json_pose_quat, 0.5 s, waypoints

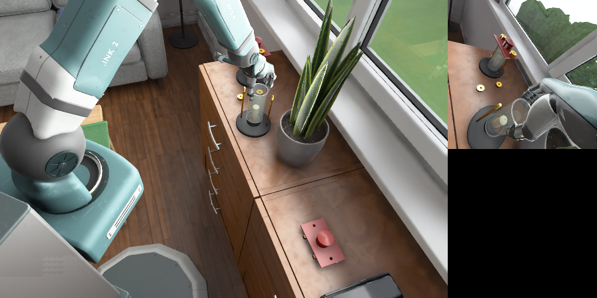R 620 -211 157, -2 -3 -100, 94 -35 -1, 51, tips 15 13 124, 21 79 125, 4 80 126. Base. Camera -89 -353 810, 56 20 -80, 37 -93 3
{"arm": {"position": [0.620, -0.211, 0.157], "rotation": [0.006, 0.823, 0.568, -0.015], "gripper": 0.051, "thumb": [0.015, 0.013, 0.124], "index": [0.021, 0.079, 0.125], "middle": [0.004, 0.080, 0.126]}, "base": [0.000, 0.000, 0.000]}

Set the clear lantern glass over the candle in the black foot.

{"arm": {"position": [0.619, -0.212, 0.135], "rotation": [0.007, 0.823, 0.567, -0.016], "gripper": 0.036, "thumb": [0.016, 0.027, 0.123], "index": [0.021, 0.069, 0.124], "middle": [0.004, 0.075, 0.124]}, "base": [0.000, 0.000, -0.001]}
